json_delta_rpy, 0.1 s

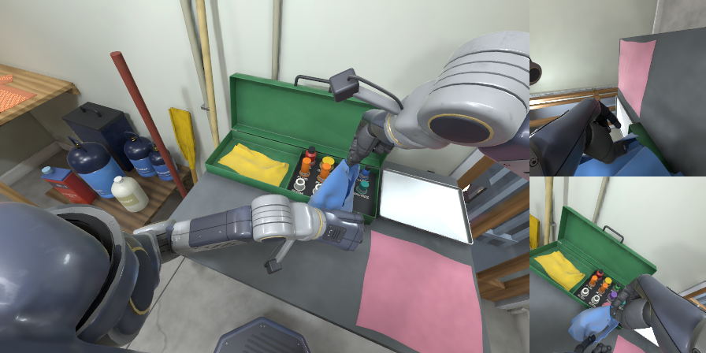R 436 -16 290, -2 15 -99, 100 8 0, 0, tips 15 45 123, 16 60 124, 6 44 65, -10 42 58, -22 41 53. L 401 -52 116, 75 -14 -65, 18 98 0, 12, tips 15 -28 124, 15 -66 125, 7 -44 74, -10 -40 66, -21 -39 60. Base. Head 22 50. Camera 105 29 588, 59 24 -77, 38 -93 0

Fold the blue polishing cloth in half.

{"left": {"grip": 0.09}}
